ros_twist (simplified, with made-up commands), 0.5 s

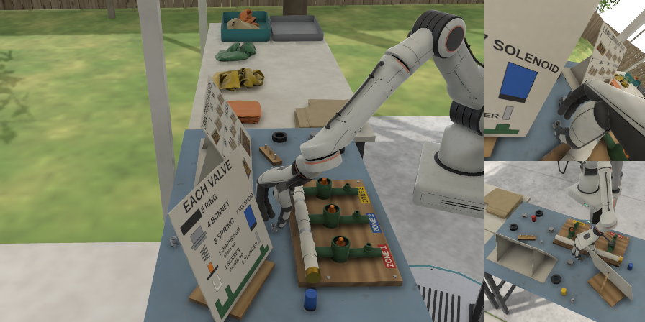R 532 426 899, 0 0 -100, 88 -48 0, 28, tips 21 42 177, 33 91 178, 9 91 178, -14 57 94, -30 55 85. Base. Camera 192 1454 1723, 34 -79 -51, -92 -38 -1

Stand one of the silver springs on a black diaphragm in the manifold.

twist: {linear: {x: 0.000, y: 0.001, z: -0.038}, angular: {x: 0.01, y: -0.01, z: 0.00}}
gripper: {position: 0.027}
thumb: {thumb_x: 0.000, thumb_y: 0.000, thumb_z: 0.000}
index: {index_x: 0.000, index_y: 0.000, index_z: 0.000}
middle: {middle_x: 0.000, middle_y: 0.000, middle_z: 0.000}
ring: {ring_x: 0.000, ring_y: 0.000, ring_z: 0.000}
little: {little_x: 0.000, little_y: 0.000, little_z: 0.000}
cmd_vel: {linear: {x: 0.000, y: 0.000}, angular: {z: 0.000}}
